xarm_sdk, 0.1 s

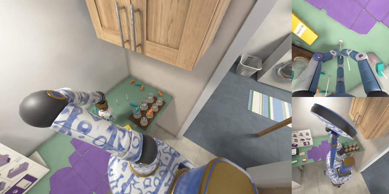R 429 -68 875, 0 -1 -100, 100 2 0, 7, tips 0 -11 147, 10 6 147, -10 6 146. Base. Head -54 50. Camera -15 89 1593, 38 -52 -77, -81 -59 0
arm.set_servo_cartesian([428.9, -68.4, 874.8, 180.0, 0.3, 91.3])
arm.set_gripper_position(43)
arm.move_thumb(0.0, -10.9, 146.8)
arm.move_index(10.1, 6.0, 146.7)
arm.move_middle(-10.4, 6.0, 146.4)
base.move(0.0, 0.0, 0.0)
head.move(-54.0, 50.0)

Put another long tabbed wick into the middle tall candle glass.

arm.set_gripper_position(0)
arm.move_thumb(0.0, -5.9, 146.8)
arm.move_index(5.6, 2.9, 146.7)
arm.move_middle(-6.4, 4.1, 146.4)
base.move(0.0, 0.1, 0.0)
